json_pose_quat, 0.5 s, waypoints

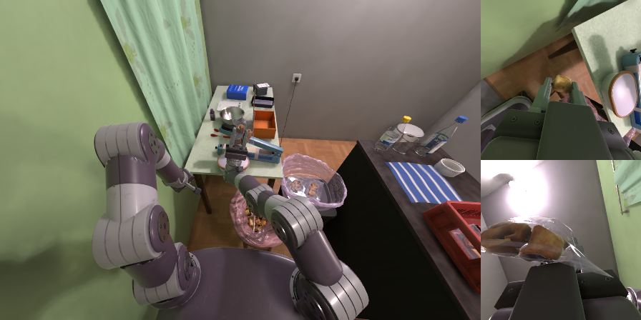R 557 55 1079, 37 -17 91, -10 97 22, 39. L 440 309 835, 45 14 -88, 74 -61 28, 38. Base. Head 5 48. Camera 21 9 1500, 67 6 -74, 9 -100 0
{"right": {"position": [0.557, 0.055, 1.079], "rotation": [0.976, 0.098, 0.182, 0.070], "gripper": 0.039}, "left": {"position": [0.440, 0.309, 0.835], "rotation": [0.042, 0.865, 0.439, 0.238], "gripper": 0.038}, "base": [0.000, 0.000, 0.000], "head": [0.087, 0.838]}

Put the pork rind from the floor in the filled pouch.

{"right": {"position": [0.561, 0.056, 1.048], "rotation": [0.976, 0.097, 0.184, 0.070], "gripper": 0.038}, "left": {"position": [0.457, 0.281, 0.955], "rotation": [0.090, 0.806, 0.536, 0.236], "gripper": 0.036}}
